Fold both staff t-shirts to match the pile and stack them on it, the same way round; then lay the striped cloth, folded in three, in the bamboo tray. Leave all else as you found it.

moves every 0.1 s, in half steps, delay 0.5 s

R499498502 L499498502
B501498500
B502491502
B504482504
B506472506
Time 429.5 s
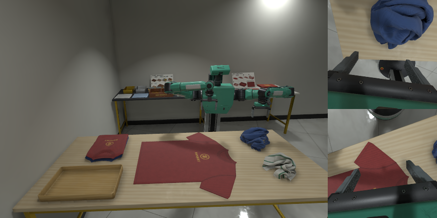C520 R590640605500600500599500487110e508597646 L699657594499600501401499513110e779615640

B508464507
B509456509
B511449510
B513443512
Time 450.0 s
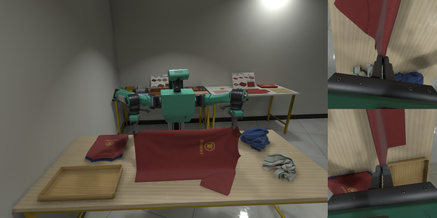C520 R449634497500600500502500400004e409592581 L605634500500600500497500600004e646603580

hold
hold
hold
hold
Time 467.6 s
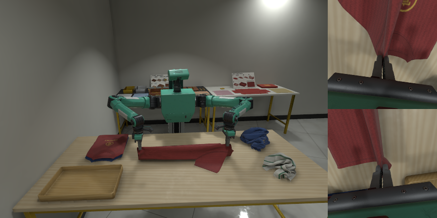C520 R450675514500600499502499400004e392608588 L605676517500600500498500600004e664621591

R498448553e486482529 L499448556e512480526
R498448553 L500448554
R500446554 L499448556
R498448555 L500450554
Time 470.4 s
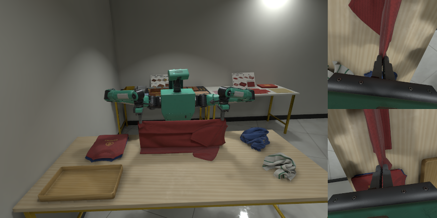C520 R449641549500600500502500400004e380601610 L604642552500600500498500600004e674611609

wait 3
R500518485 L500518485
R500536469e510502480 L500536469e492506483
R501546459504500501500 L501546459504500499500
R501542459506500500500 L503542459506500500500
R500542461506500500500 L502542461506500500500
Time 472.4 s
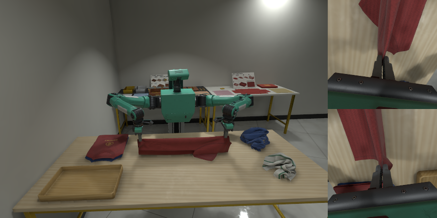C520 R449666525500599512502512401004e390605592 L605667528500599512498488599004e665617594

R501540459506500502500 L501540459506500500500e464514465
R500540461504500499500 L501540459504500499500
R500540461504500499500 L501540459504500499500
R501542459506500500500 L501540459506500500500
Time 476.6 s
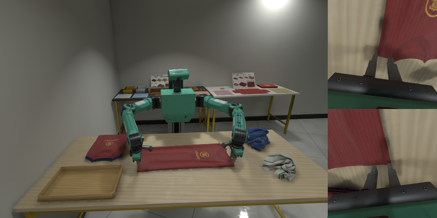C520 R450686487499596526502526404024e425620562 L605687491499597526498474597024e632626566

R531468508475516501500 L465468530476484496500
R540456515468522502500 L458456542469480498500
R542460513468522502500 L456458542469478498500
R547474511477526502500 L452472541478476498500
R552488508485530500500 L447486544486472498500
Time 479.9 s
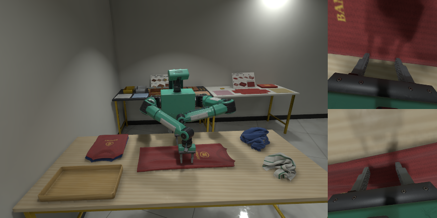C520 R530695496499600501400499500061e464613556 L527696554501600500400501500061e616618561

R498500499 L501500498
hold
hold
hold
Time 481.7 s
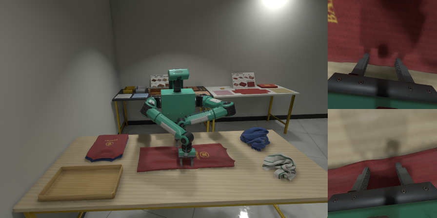C520 R530701496499600500400499500060e464616555 L527701553500600500400500501061e616621560

R498504501500500500490 L501508502501500498490
R498504501500500500490 L501508502501500498490
R499504502500500500490 L501508502501500498490
R499504502500500500490 L502510501501500498490
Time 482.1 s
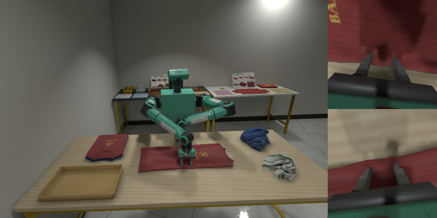C520 R529701496499600500400499500051e464616555 L526701553499600500400499500050e616621560

R499504502500500500490 L502510501500500500490
R499504502502498501490 L502508501500500500490
R499504502502498501490 L503508503501500498492
R499504502500500500493 L503510503501500498492
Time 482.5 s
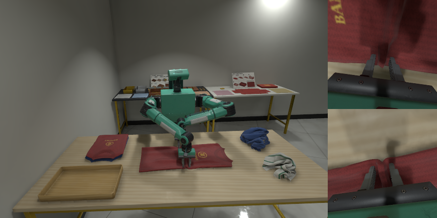C520 R529701496500600500400500501031e464616555 L526701553500600500400500500024e616621560

R499504502500500500493 L501510502501500498494
R501504502500500500500 L501510502501500498494
hold
hold
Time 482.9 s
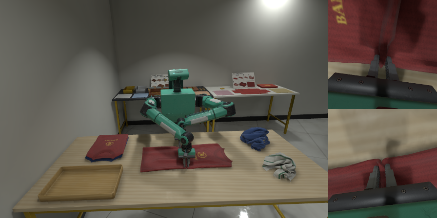C520 R529701496499600500400499500013e464616555 L526701553499600500400499500012e616622560

hold
L501510502500500500500
hold
hold
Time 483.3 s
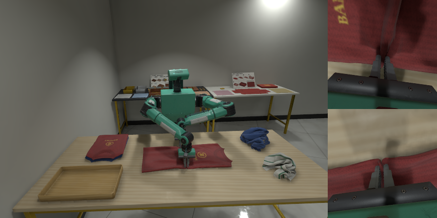C520 R529701496499600500400499500007e464616555 L526701553500600500400500500008e616621560

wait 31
R499502502 L501506502e496498499
R499494502e504496499 L501500502e496490499
R499482502e504484499 L499488502e496482499
R501468502e504472499 L499472502e496472499
R501454502e504464499 L499456502e498462499
R499444502e502458499 L499446502e500456500
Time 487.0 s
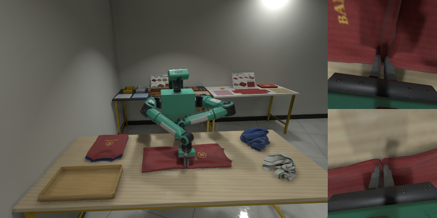C520 R529701496499600500400499500007e464616555 L526701553500600500400500500008e616621560

R499444502e502458499 L499446502e500454500
R499448502e502458499 L499448502e500454500
R499452502e504460499 L499450502e500456500
R499456502e504462499 L499456502e498458499
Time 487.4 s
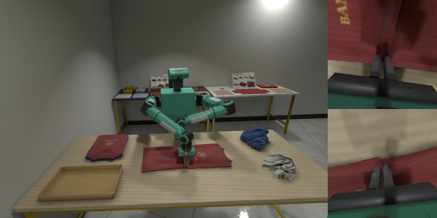C520 R529698496499600500400499500006e464612555 L527698553500600500400500500008e615617560

R499452502e504462499 L499454502e498458499
R499456504e504464499 L499456502e498460499
R499458502e504466499 L499458502e500462500
R499458502e504466499 L501458504e500464500
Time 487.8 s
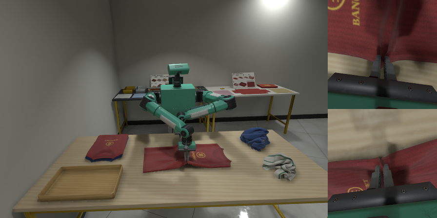C520 R530687496500600500400500500006e464602555 L527687553500600500400500500008e615607560

R499458502e504466499 L499458502e500464500
R499460504e504468499 L499460502e498466499
R499462504e504472499 L499464502e498466499
R499466502e505474497 L499468502e498470499
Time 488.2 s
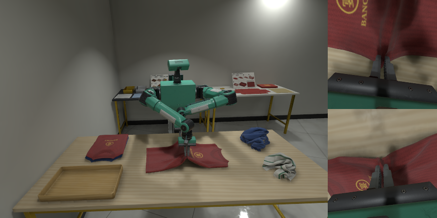C520 R530679496500600500400500500006e464592555 L527679553500600500400500500008e615597560

R499462502e505470497 L499462502e499466498
R499454502e505464497 L499454502e498460499
R499452502e504462499 L499452504e500458500
R499456504e504464499 L499456504e498460499
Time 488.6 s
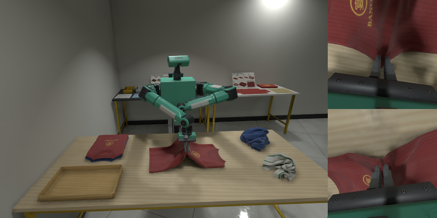C520 R529670496499600500400499500006e464584555 L527670553500600500400500500008e615589561

R499458502e505466497 L499460502e498462499
R499466502e507470498 L499468502e499466498
R499476502e507480498 L499478502e499476498
L501488502
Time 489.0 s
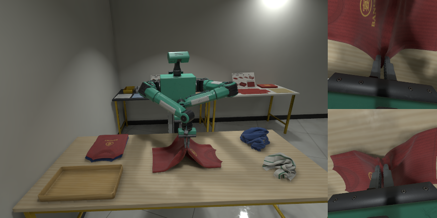C520 R530661496500600500400500500006e464576555 L527662553500600500400500500008e615581560

hold
hold
hold
hold
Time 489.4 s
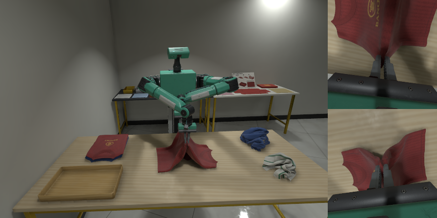C520 R529654496500600500400500500006e464567555 L527654553500600500400500500008e615573560

hold
L499498502
hold
hold
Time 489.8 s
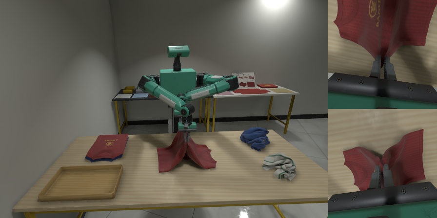C520 R530652496499600500400499500006e464566555 L527652553500600500400500500008e615571560

hold
R499464504 L499464504
R499430504 L499432504
R499410504 L498414506
R498414506 L498416508
R499416502 L498416506e503456511
R498418501 L499416504
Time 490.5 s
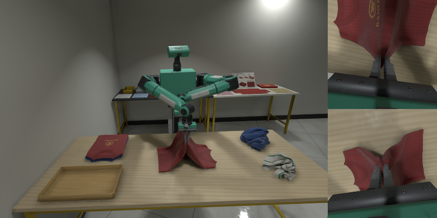C520 R529652496499600500400499500006e464566555 L527652553500600500400500500008e615571560

R499416504501500498500 L499418504
R499416504501502498500 L499416504
R491424504500508500500 L505424503501508498500
R484432504500514500500 L514432502501516498500
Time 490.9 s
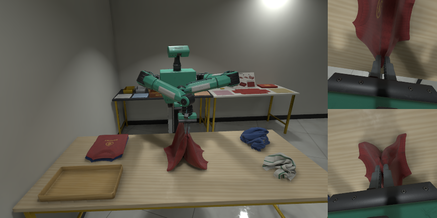C520 R530637496500600500400500500006e462558557 L527637553500600500400500500008e617564562

R474444505500524500500 L524446502500524500500e525482515
R469456506500528500500 L531456502500528500500e529486516
R467462508500532500500 L533460501501532498500
R466462510500532500500e484474512 L532462496501532498500
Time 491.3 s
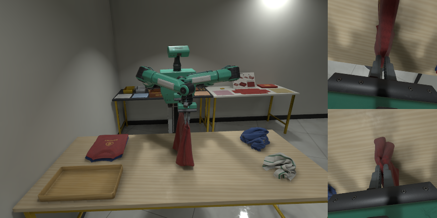C520 R529618496500600500400500501006e461550559 L527618553500600500400500500008e618555565

R466466512500532500500 L531468494500532500500
R468472512500532500500 L531474494500532500500
R469484514500532500500 L531484492501532498500
R469492516502532501500 L530492487501532498500
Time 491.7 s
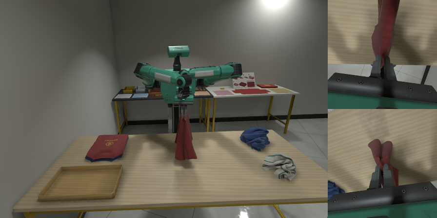C520 R524608496500600500402500518006e458544562 L532608553500600500402500518008e622550568

R468496518502532501500 L527498484501532498500
R470498519500532500500 L527498484500532500500
R471498521500532500500 L525498484500532500500
R473498524500532500500 L525498484500532500500
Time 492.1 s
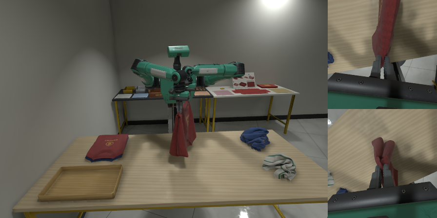C520 R517601498500600499409500541006e453538565 L539602551500600500409500540008e628550571

R474498526500532500500 L524496481501532498500
R476498527500532500500 L522496479501532498500e512508503
R478496527500532500500 L521498477500532500500e510508503
R480498530500532500500 L521498477500532500500
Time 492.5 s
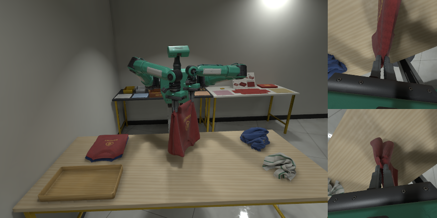C520 R511601501500600500420500561006e447535568 L545601548500600500420500560008e633553572

R481498532501532498500 L519498474500532500500
R483498531501530498500 L517498476500530500500
R487498519502518501490 L508498486500520500500
hold
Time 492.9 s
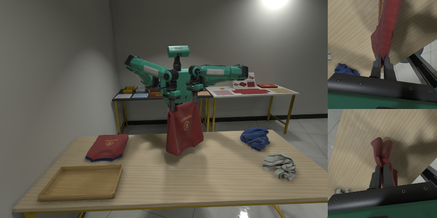C520 R506601506500600500436500577006e441531571 L550601543501600500436501577008e636555573

hold
L501498502
hold
hold
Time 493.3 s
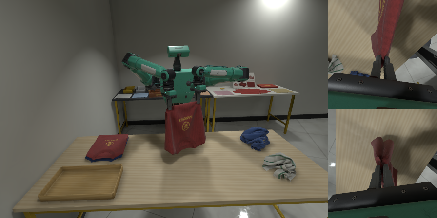C520 R502601512501600500455501589005e436528575 L554601538500600500454500589008e638558573

R499496504500502500500
hold
hold
hold
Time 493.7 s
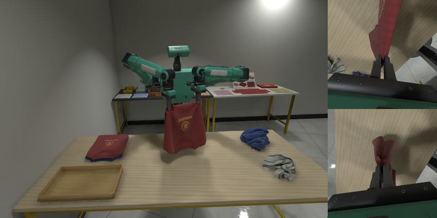C520 R502601512500600500455500589005e436528576 L554601537500600500456500590008e638558573

hold
R501498504 L499496504
L498496506
R501496504498500499500
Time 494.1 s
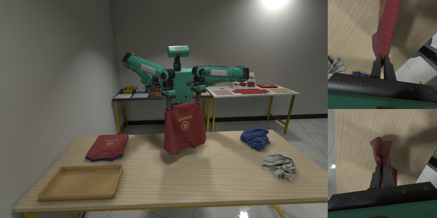C520 R502601512500600500456500590005e436527576 L554601537500600500455500590008e638558573

R499496504
hold
hold
hold
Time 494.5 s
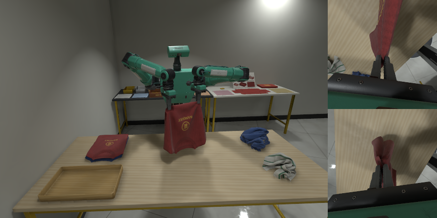C520 R502601512500600500456500590005e436527576 L554601537500600500455500589008e638558573

hold
hold
hold
hold
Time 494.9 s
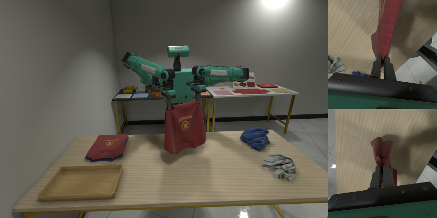C520 R502601512500600500456500590005e435527576 L554601538500600500455500589008e638558573

hold
hold
hold
hold
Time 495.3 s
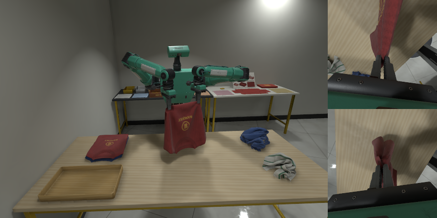C520 R502601512500600500456500590005e435527576 L554601538500600500455500589008e638558573

hold
hold
hold
hold
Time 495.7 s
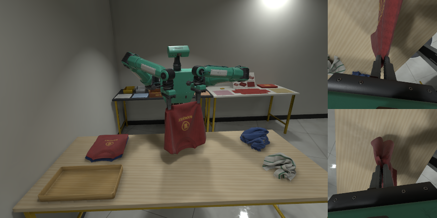C520 R502601512500600500456500590005e435527576 L554601538500600500455500589008e638558573

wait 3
R489498518492508500500 L495498503492508498500
R476500535486518498500 L489500503484518498500
R469498546482522497500e445490535 L484498506480522497500
R469498546480522497500e446494533 L484498506480522497500
R472500544480520497500 L485498502480522497500
R472502542482520497500e455490536 L485502502482520497500
R472506544482520497500e450504530 L484506504480520497500
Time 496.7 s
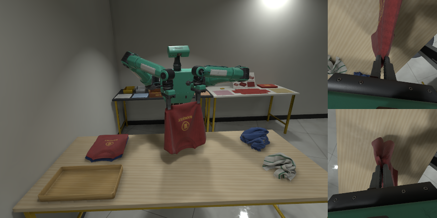C520 R502601513500600498457502590005e434526577 L554601538501600498457502590008e638558573

R472508544481520495500e452502533 L481508507479520494500
R473508547479518492500 L479508509479520492500
R472508549479518492500 L477510510479518492500
R472510549481520495500e460504533 L478510511479518494500
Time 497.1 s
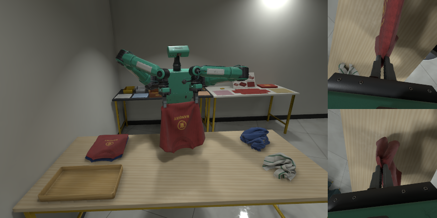C520 R495601522501599484472516595005e423523586 L550601538501599484472516595007e638557573

R475510545481518495500e459518522 L481510509481518495500e486492496
R486506527488512497500e471518509 L488506505488512497500
R495500511e489508501
R499498502500500500500e501502498
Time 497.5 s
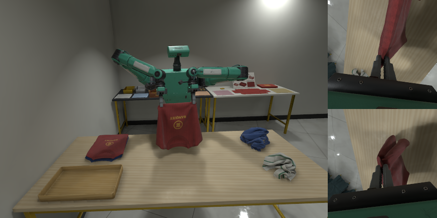C520 R489604532502595468487532594005e413522594 L546603539502595468488532594007e636556572

R502498501e501500498
hold
hold
hold
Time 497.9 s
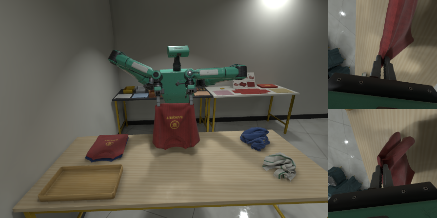C520 R485605539501591458498542591005e405523600 L542605540501590457498543590007e634555572

hold
hold
hold
R502498501 L502498501
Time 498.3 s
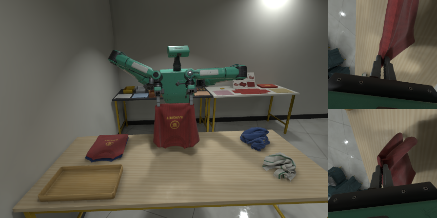C520 R485605539501591458498542591005e405523600 L542605540501591458498542591007e634555572

R502498499 L502498499 B498499500
R503496497 L503498497 B497499500
R503496497 L503498495 B496499500
R503496495 L502496494 B495499500
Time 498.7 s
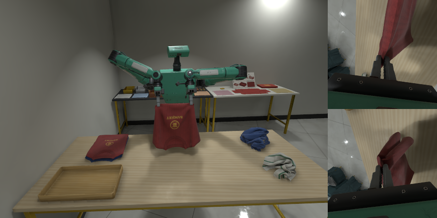C520 R485605539501591458498542591005e405523600 L542605540501591458498542591007e634555572

R505498489 L505498489 B493498500
R505498489 L505498489 B492498500
R506498487 L506498487 B492498500
R506498485 L504496486 B491498501
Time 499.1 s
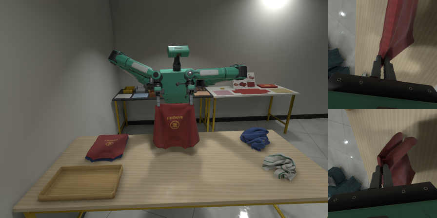C520 R485605538501591458498542591005e405523600 L542605540501591458498542591007e634555572

R507498483 L507498483 B490497501
R507498481 L507498481 B489497500
R507496481 L508498479 B489497500
R506498479 L506496479 B488497500
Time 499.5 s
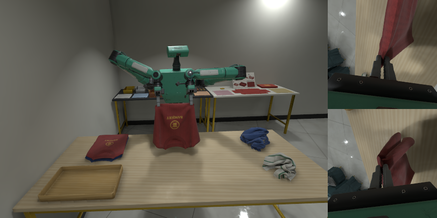C520 R485605539501591458498542591005e406524601 L542605540501591458498542591007e634555575

R509498475 L509498475 B487496501
R509498475 L509498475 B486496500
R509496475 L509496475 B485496500
R507496475 L507496475 B485496500
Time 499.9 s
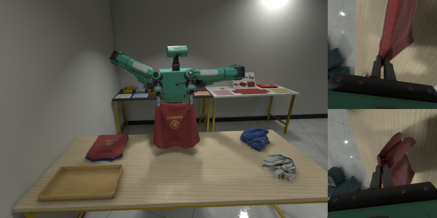C520 R485606539501591458498542591005e406524603 L542605540501591458498542591007e633556579

R509496473498502499500e521502483 L509496473 B485496501
R510498472e521500483 L510498472 B484496501
R510498470 L511498468 B483496500
R510498470 L510498470 B483496500
